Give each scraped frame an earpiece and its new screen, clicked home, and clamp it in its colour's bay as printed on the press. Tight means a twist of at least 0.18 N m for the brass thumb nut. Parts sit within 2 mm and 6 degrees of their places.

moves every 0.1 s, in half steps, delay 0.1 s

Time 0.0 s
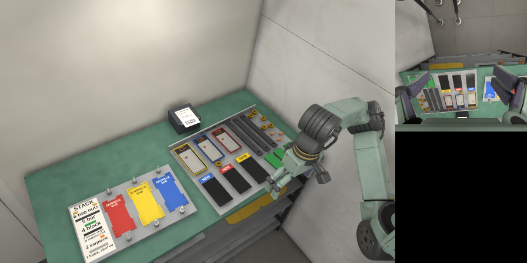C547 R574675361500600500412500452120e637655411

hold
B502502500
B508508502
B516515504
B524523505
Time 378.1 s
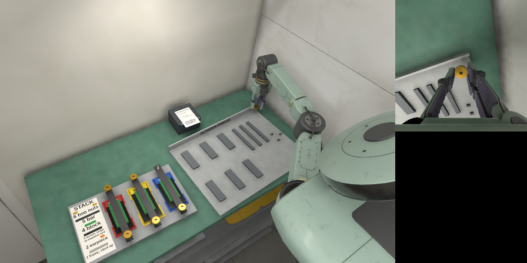C547 R583737518500600500596500528026e611690432

R467416472500466500500
R452430460500450500500
R441448452500438500500
R438472447498434500500
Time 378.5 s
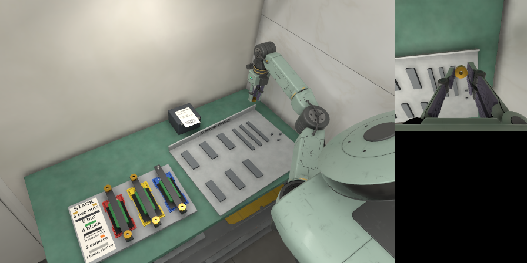C547 R575721511500600500585500553026e610681431

R434482446500432502500
R434492446500432502500e510484494
R435494444498430500500
R435496444498430500500
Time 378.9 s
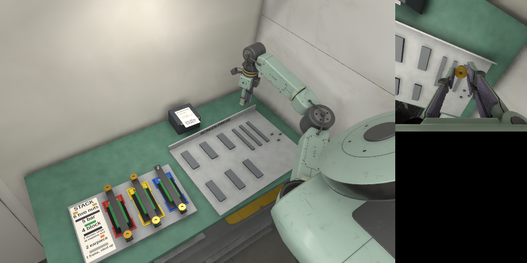C547 R561717500500600501549499587026e613678429

R434496446498432502500
R434496446498432502500
R434494446500432500500e490488500
R434496446500432500500e486478499
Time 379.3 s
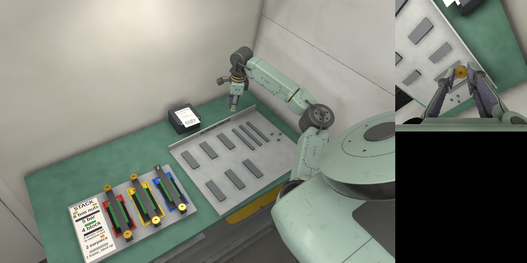C547 R548716488500600500501500600026e613677429

R435496444500430500500e484482500
R435498444498430502500e478498507
R436498447498434502500
R434498446500434500500
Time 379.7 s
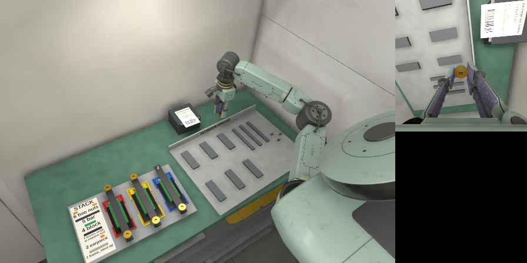C547 R534716477500600500452500588026e609675430

R434498446500432500500
R434500446500432500500
R436502447500432500500
R437502445500432500500
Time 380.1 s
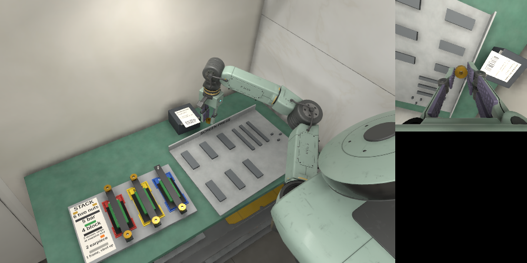C547 R520716465500600500416500554026e602676432

R436502447498432500500e460484503
R434502446498432502500e456482502
R434502446500432502500e454494504
R435504444500432500500
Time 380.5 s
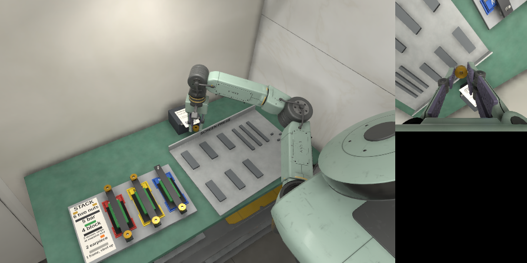C547 R506716454500600500400500506026e594674433

R436506447500434500500
R436506447500432500500
R436506447500432502500
R436504447500432502500
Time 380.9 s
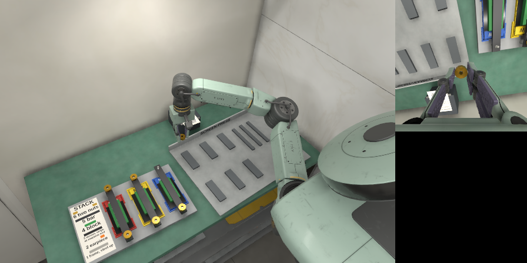C547 R493717443501600500409501458026e582676435

R434504446500432500500
R436506447500434500500
R436510447500432500500
R438522449500436502500
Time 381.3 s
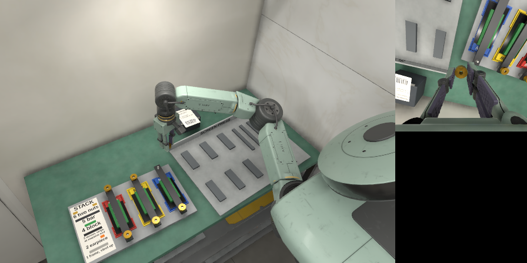C547 R479718431500600500440500420026e569678434

R447536455500444502500
R467546472500466500500
R487546487500484500500
R497528497
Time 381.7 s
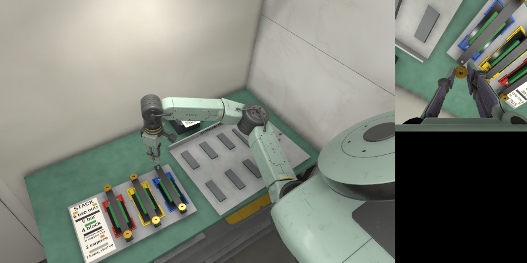C547 R470726423501600500470500405026e558682433

hold
hold
hold
hold
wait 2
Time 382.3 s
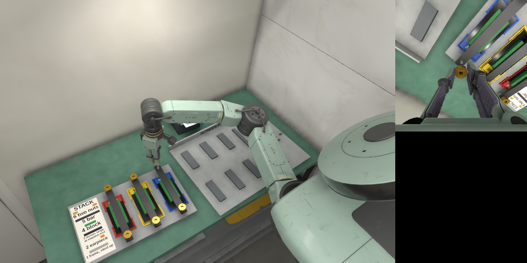C547 R469729423500600500471500404026e558684434

hold
R505516497
R509532496
R507538497
R502532498
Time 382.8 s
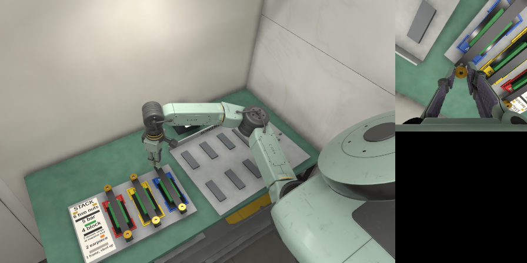C547 R471733423500600500471500404026e559685434

R500524498
R500518500
R500514500
R500512500
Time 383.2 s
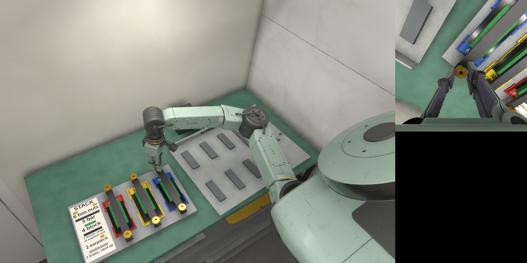C547 R471738423500600500470500404026e560688435

hold
hold
R500502500500546500500
R500502500500592500500
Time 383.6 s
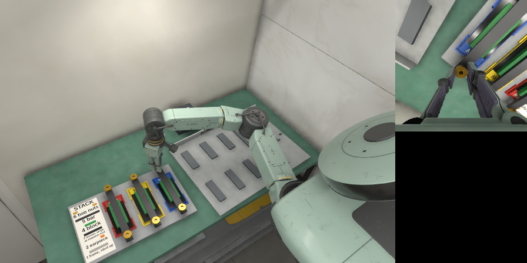C547 R471739423500600500468500405026e560689435

R500502500500614500500
R500502500500616500500
R500502500500616500500
R500502500500616500500
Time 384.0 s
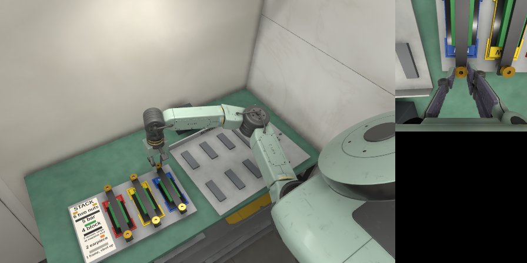C547 R471739423500600500409500458026e560686435

R500502500500616500500
R500502500500616500500
R500502500498614500500
R500502500498616500500
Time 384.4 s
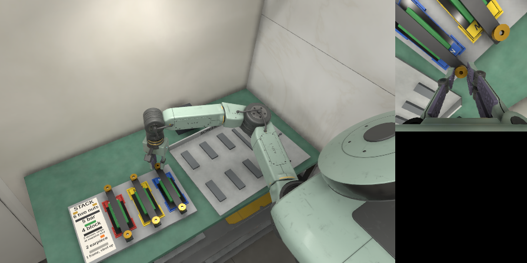C547 R471739423500600500407500538026e560683434

R500502500500616500500
R500502500500616500500
R500502500500614500500
R500502500500618498500
